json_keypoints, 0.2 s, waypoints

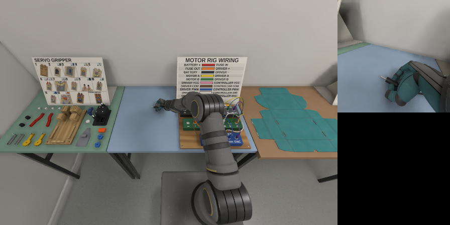R 603 246 1, -2 62 -78, 100 2 0, 2, tips 15 27 90, 16 46 91, 6 37 59. Base. Head 0 52. Camera 15 159 702, 62 0 -79, 0 -100 0
{"arm": {"points": [604.3, 171.1, 94.7, 591.3, 245.5, 0.8, 613.7, 245.9, 0.7], "thumb": [14.8, 26.6, 90.0], "index": [15.8, 46.4, 91.3], "middle": [5.7, 36.9, 58.9]}, "base": [0.0, 0.0, 0.000], "head": [-0.001, 0.907]}

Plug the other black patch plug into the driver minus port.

{"arm": {"points": [604.0, 171.4, 115.0, 592.5, 245.6, 20.8, 612.5, 245.9, 20.7], "thumb": [15.6, 31.0, 88.5], "index": [16.5, 42.6, 89.2], "middle": [5.7, 36.9, 56.2]}, "base": [-0.6, 0.3, 0.000]}
